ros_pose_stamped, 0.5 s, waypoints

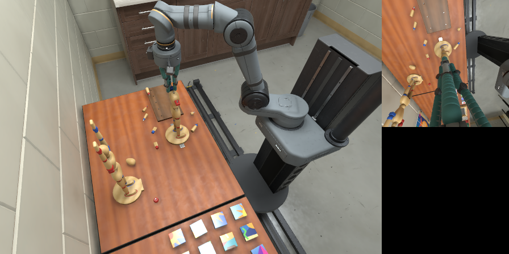R 491 -260 297, -2 -3 -100, -86 -50 3, 18. Base. Camera 668 411 920, -23 -56 -79, -93 37 0
pose: {position: {x: 0.4906, y: -0.2598, z: 0.2970}, orientation: {x: 0.867, y: -0.497, z: -0.001, w: 0.017}}
gripper: {position: 0.0182}
base: {forward: 0.0000, left: 0.0000, turn_left: 0.000}

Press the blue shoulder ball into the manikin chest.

pose: {position: {x: 0.4909, y: -0.2591, z: 0.2984}, orientation: {x: 0.868, y: -0.497, z: -0.005, w: 0.015}}
gripper: {position: 0.0000}
